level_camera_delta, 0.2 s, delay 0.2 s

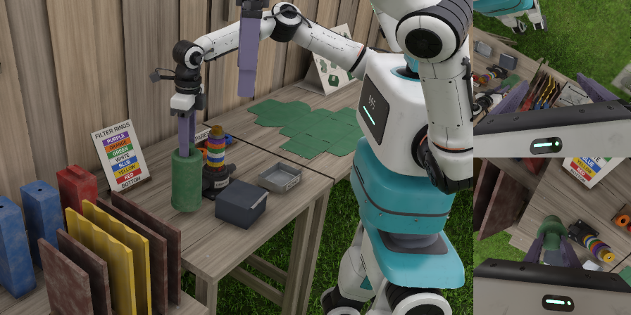R -97 599 1099, 0 100 0, 24 0 97, 41. L 30 249 721, 0 100 0, 0 0 -100, 128. Base. Camera 822, 3 49 87, 100 -6 0

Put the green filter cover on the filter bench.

R501539501500524500490 L500500500 B500500500
